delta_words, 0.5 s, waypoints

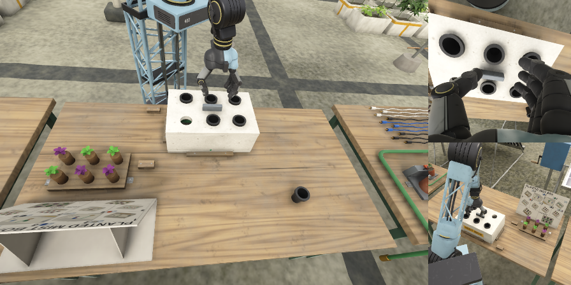R 75 503 623, 5 100 -1, 97 -4 24, 75, tips 0 -48 176, 30 46 178, 0 50 178, -30 46 178. Camera 716, 10 81 58, 99 -12 0

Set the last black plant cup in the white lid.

R right 133 down 15 near 138 tipnear 7 cw 3 tipright 1 open 13t500492500i500509500m500505500r500509500
